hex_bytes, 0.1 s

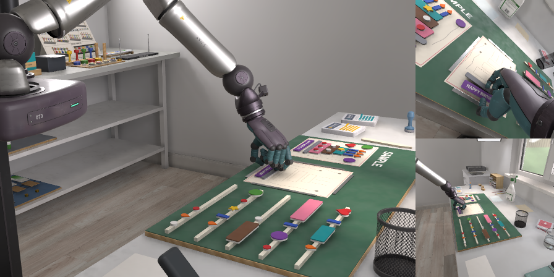R 146 449 1272, -14 99 9, 84 17 -51, 14, tips 17 26 107, 17 67 107, 7 43 74, -10 40 66, -21 39 60. Camera 1216, 0 28 96, 100 1 0

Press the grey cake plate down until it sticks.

8027FC807800800800DAD800800800800800800800800800800800800800800800
